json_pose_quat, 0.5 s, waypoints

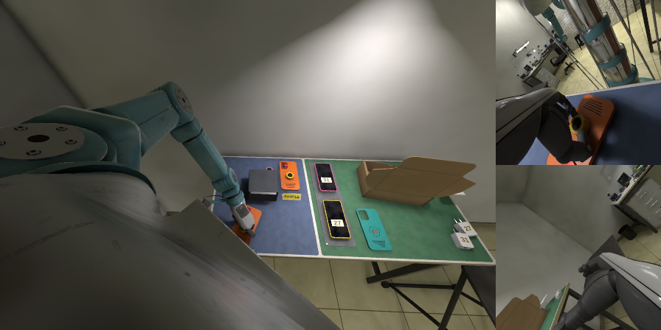R 202 -508 103, 81 57 11, 58 -81 -11, 96, tips 15 -12 123, 21 106 124, 4 106 125. L 260 231 14, 0 -1 -100, 10 99 -1, 16, tips 17 -25 106, 17 -67 107, 6 -45 63. Base. Head 42 52. Camera 80 50 730, 46 41 -79, 67 -74 0
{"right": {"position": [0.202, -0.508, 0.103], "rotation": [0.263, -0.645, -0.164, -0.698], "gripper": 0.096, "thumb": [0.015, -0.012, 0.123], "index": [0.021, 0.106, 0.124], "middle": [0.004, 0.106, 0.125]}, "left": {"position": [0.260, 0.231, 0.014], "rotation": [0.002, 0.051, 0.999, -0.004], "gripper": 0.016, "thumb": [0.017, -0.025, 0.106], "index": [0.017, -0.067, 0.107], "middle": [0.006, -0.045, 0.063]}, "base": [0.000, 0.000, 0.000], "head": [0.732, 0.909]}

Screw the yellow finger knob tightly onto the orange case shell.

{"right": {"position": [0.202, -0.508, 0.104]}, "left": {"position": [0.260, 0.234, 0.011], "rotation": [0.002, 0.412, 0.911, -0.002], "gripper": 0.001, "thumb": [0.017, -0.031, 0.104], "index": [0.018, -0.059, 0.105]}}
